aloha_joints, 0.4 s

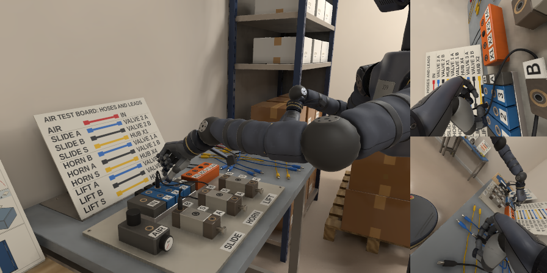R joints -13 59 13 134 90 -77 -43, 335 -252 914, 7 4 -100, 24 97 5, 0, tips 17 36 105, 19 56 107, 7 44 63, -10 42 56, -22 41 51. L joints 75 38 -86 82 50 -37 -20, 720 171 915, 60 30 -74, -42 91 2, 12, tips 18 -27 106, 17 -66 107, 7 -43 74, -10 -41 66, -21 -39 59. Torso joints 676. Base. Camera 449 938 1251, 18 -95 -25, -98 -19 0
[1.314, 0.662, -1.492, 1.430, 0.867, -0.639, -0.346, 0.12, 0.018, -0.027, 0.106, 0.017, -0.066, 0.107, 0.007, -0.043, 0.074, -0.010, -0.041, 0.066, -0.021, -0.039, 0.059, -0.223, 1.026, 0.225, 2.343, 1.576, -1.344, -0.742, 0.00, 0.017, 0.036, 0.105, 0.019, 0.056, 0.107, 0.007, 0.044, 0.063, -0.010, 0.042, 0.056, -0.022, 0.041, 0.051, 0.676, 0.000, 0.000, 0.000]

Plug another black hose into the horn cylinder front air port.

[1.417, 0.669, -1.433, 1.402, 1.384, -0.791, -0.618, 0.13, 0.018, -0.027, 0.106, 0.017, -0.067, 0.107, 0.007, -0.043, 0.074, -0.010, -0.041, 0.066, -0.021, -0.040, 0.059, -0.070, 1.030, 0.303, 2.258, 1.708, -1.347, -0.825, 0.01, 0.021, 0.055, 0.094, 0.023, 0.038, 0.095, 0.007, 0.045, 0.062, -0.010, 0.043, 0.055, -0.022, 0.042, 0.051, 0.676, 0.000, 0.000, 0.000]
